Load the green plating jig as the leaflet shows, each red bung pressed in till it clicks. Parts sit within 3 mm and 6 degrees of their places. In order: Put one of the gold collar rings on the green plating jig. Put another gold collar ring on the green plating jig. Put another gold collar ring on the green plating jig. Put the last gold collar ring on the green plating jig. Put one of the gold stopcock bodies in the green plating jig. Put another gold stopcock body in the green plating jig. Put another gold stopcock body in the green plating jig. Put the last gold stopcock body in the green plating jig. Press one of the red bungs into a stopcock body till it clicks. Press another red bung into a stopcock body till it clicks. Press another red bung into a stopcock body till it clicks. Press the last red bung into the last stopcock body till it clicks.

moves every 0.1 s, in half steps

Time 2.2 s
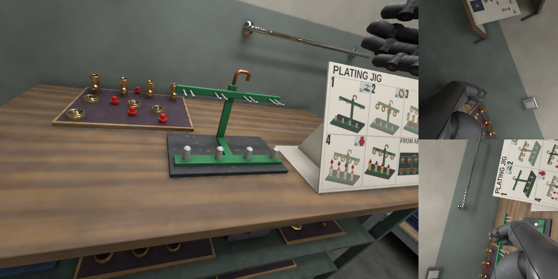C532 R538483297426490566557543570096t515488623i521606624m504606625r487607622l472604602e626507226 L402489260548487587582472450096t515512623i521394624m504394625r487393622l472396602e377553168 E474510

R502498498 L502498498
Lm500502500
Li498500500m500519499r500511501l500502501
Li496500500m500544485r500542494l502524507
Li495500500m502554462r502563467l506554496
Lm502539457r503549448l507560468
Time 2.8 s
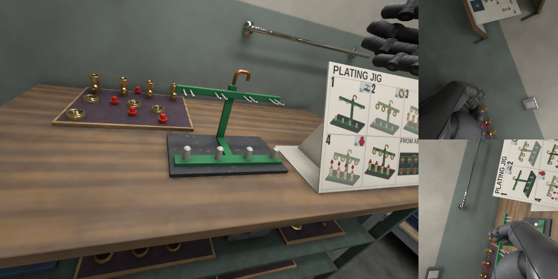C532 R538483297426490566557543570096t515488623i521606624m504606625r487607622l472604602e626507226 L402489260548487587582472450076t515512623i517395624m505448598r489451601l476439605e377553168 E474510

Li498500500m502516470l505537455
Lr501503481l501510466
Lm500501494l500500486
Lm500500496r500500498l500498495
R504494496 L504492496m500500497r500499496l500499497
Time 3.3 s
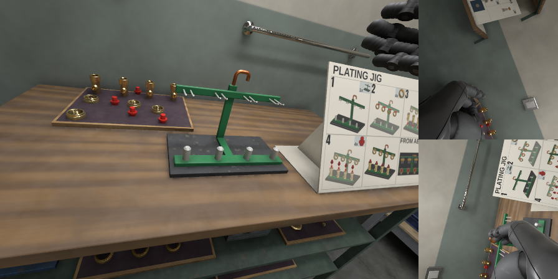C532 R538483297426490566557543570096t515488623i521606624m504606625r487607622l472604602e626507226 L402489260548487587582472450072t515512623i515394624m506456575r490460569l479461561e377553168 E474510

R504482492502500500500e504484494 L504478494502500500500e502488504
R506466490502500502500e506462488 L506462492r500500498e504474500
R506450490502500502500e506438482 L506448490502500502500r500500499e508458492
R506444492e504430480 L506442490e508452496
R504440496e502426482 L502438496e508450506
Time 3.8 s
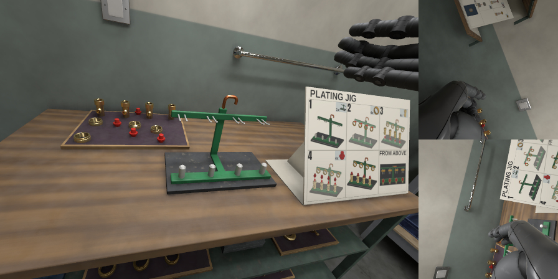C529 R535485302425489565556543571096t515488623i521606624m504606625r487607622l472604602e624509231 L400491264547486587583473451072t515512623i515394624m506456574r490460566l478461560e376557174 E474510

R502444498500500500500e502428484 L502442500500500500500e508450506
R500450500e502430486 L502450502e508452496
R502456500e502434486 L502454500e510456490
R502454500e502434486 L500452498e510454492
R502456500e502434488 L502456500e510456490
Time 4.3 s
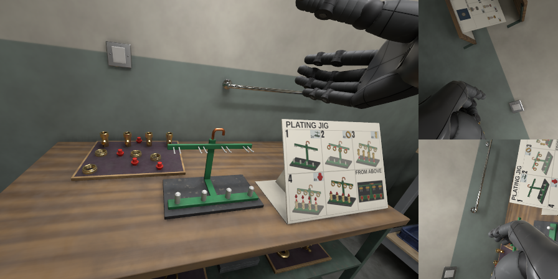C523 R529491314424489564555543572096t515488623i521606624m504606625r487607622l472604602e619511240 L394496274546486587583474451072t515512623i515394624m506456574r490460566l478461560e373565184 E474510

R502458500e502436490 L502458502e510456492
R500456502e502436490 L500456502e510456494
R500456502e500436492 L500456502e508456496
R500458502e500438494 L500458502e508458498
R500458502e500438494 L500458504e508460500
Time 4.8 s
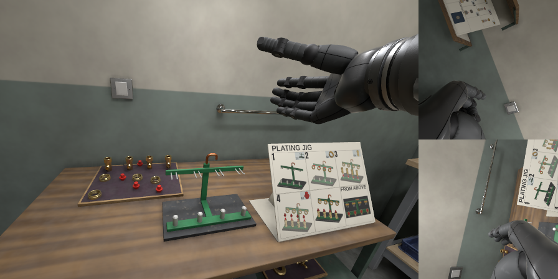C520 R523496324424489564554543572096t515488623i521606624m504606625r487607622l472604602e615511248 L389502283546486588584473452072t515512623i515394624m506456574r490460566l478461560e371570191 E474510

R500456504e500438496 L500456504e508458502
R500456506e498438498 L500456504e508460504
R500462506498500500500e500442500 L498460504498500498500e508462506
R500470506e500444502 L498470506e510468502
R498480506498500498500e500458506 L498482508e508480502
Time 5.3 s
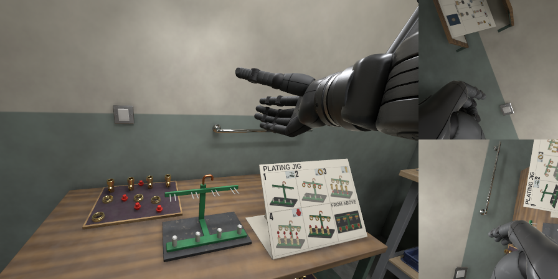C516 R519502333424489564554543572096t515488623i521606624m504606625r487607622l472604602e611511256 L385507292546486588584472453072t515512623i515394624m506456574r490460566l478461560e370575200 E474510

R498492506e500478508 L498494506e504494506
hold
R500500504
hold
L502496500
hold
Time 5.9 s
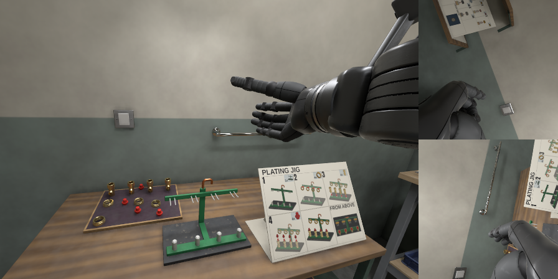C516 R518503335424490564555543572096t515488623i521606624m504606625r487607622l472604602e610509258 L384509293545486588584472453072t515512623i515394624m506456574r490460566l478461560e370576201 E474510

Le499490484
Le500472462
L502498500e501460446
Le503458444
Le504464452
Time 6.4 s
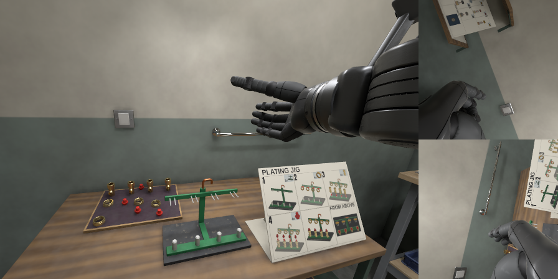C516 R518503335424490564555543572096t515488623i521606624m504606625r487607622l472604602e610509258 L384509293545487588584472453072t515512623i515394624m506456574r490460566l478461560e370569192 E474510

Le506466462
Le506470462
L500498502498500500500e506470468
Le505472476
Le505476480
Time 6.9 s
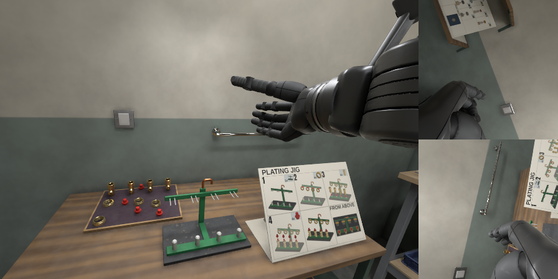C516 R518503335424490564555543572096t515488623i521606624m504606625r487607622l472604602e610509258 L384509293545487588584472453072t515512623i515394624m506456574r490460566l478461560e371562184 E474510

L500500500e505480480
Re500498500 Le505484482
hold
hold
hold
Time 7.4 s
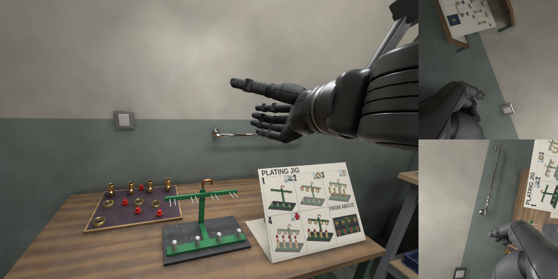C516 R518503335424490564555543572096t515488623i521606624m504606625r487607622l472604602e610509258 L384509293545487588584472453072t515512623i515394624m506456574r490460566l478461560e371559181 E474510

hold
B500500499
B501503493
B502507483
B504511472
B506515462
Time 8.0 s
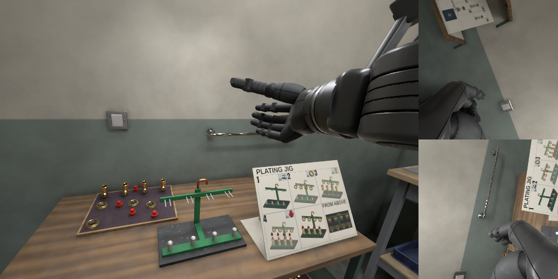C516 R518503335424490564555543572096t515488623i521606624m504606625r487607622l472604602e610509258 L384509293545487588584472453072t515512623i515394624m506456574r490460566l478461560e371559181 E474510

B507519451
B508522443
B510525436
B511528429
B512530423
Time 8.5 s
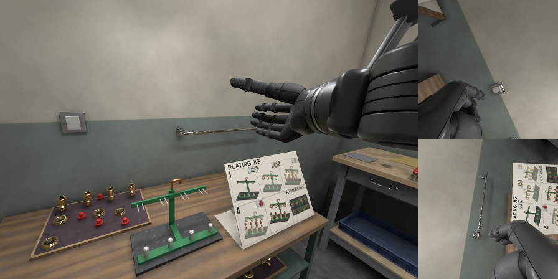C516 R518503335424490564555543572096t515488623i521606624m504606625r487607622l472604602e610509258 L384509293545487588584472453072t515512623i515394624m506456574r490460566l478461560e371559181 E474510

B512530421
B513531418
B513531419
B513531420
B512531421
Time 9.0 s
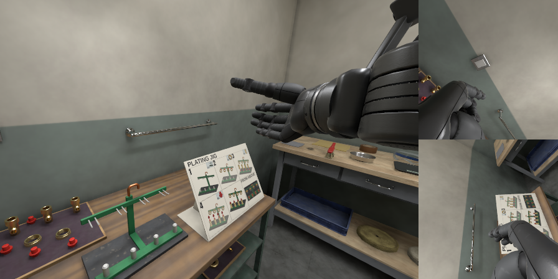C516 R518503335424490564555543572096t515488623i521606624m504606625r487607622l472604602e610509258 L384509293545487588584472453072t515512623i515394624m506456574r490460566l478461560e371559181 E474510

B511529425
B510527431
B510524437
B508521446
R505500503 B507518454
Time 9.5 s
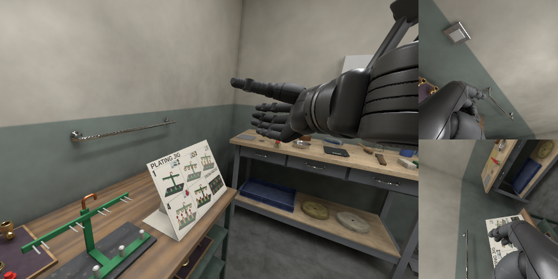C516 R518503335424490564555543572096t515488623i521606624m504606625r487607622l472604602e611509258 L384509293545487588584472453072t515512623i515394624m506456574r490460566l478461560e372559181 E474510

B505514465
B503510475
B501505486
hold
hold
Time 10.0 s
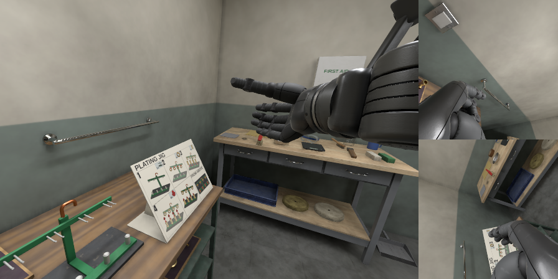C516 R518503335424490564555543572096t515488623i521606624m504606625r487607622l472604602e611509258 L384509293545487588584472453072t515512623i515394624m506456574r490460566l478461560e372559181 E474510

hold
hold
hold
E506502
E526510
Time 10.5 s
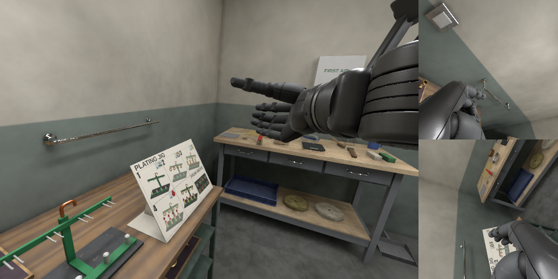C516 R518503335424490564555543572096t515488623i521606624m504606625r487607622l472604602e610509258 L384509294546487588583472453072t515512623i515394624m506456574r490460566l478461560e371559182 E474510

E558522
L502498502 E593536
E622547
E639554
E643555
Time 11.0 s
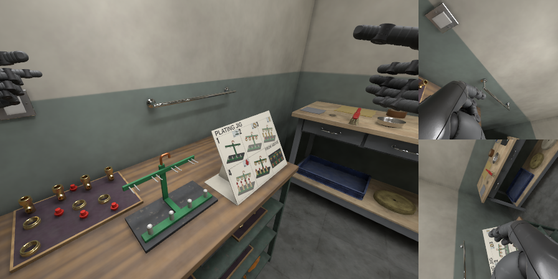C527 R565499315461490591581543540096t515488623i521606624m504606625r487607622l472604602e613505205 L426504339580487558553472420072t515512623i515394624m506456574r490460566l478461560e365555244 E501520

E633551
E608541
E572528
hold
hold
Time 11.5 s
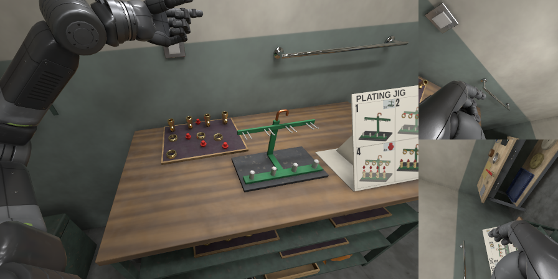C537 R600495273511490599590543494096t515488623i521606624m504606625r487607622l472604602e588501154 L492500361599487511507472404072t515512623i515394624m506456574r490460566l478461560e392551310 E531532

hold
hold
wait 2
L500502500500500502500
L492522503499498508500t500494502i500505502
L481546508499496514500t500489502i500511502
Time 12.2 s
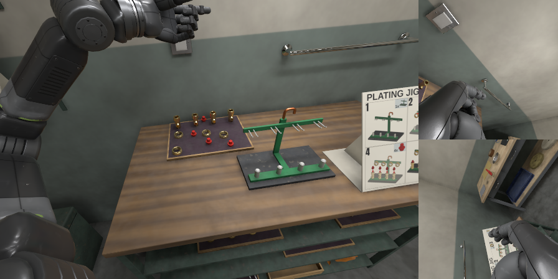C538 R602494270514490598590543491096t515488623i521606624m504606625r487607622l472604602e585500151 L495501362599489508505472404070t515511623i515396624m506456574r490460566l478461560e393551313 E533532

L469574514499494524500t500489501i500511501
L461590518498494530500t500489500i500512500
L457600519496492534500t500491499i500510499
L457602519496492534500t500490500i500504500
L459604520498492534500t500495500i500505500
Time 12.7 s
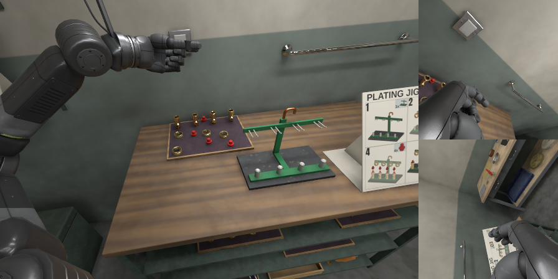C538 R602494270514490599590543491096t515488623i521606624m504606625r487607622l472604602e585500151 L486524367598513514517474405043t515493624i515414625m506456574r490460566l478461560e386553303 E533532

L459604520498492534500t500497500i500505500
L459602520498492534500t501486499i501517499m500500498r500500498l501500498
L459604520496492534500t500499500i500503500m500501500r500500499l501500500
L459602520496492534500i499496500m500500501r500500501
L459604520498490534500t499506500m500500501r500500501
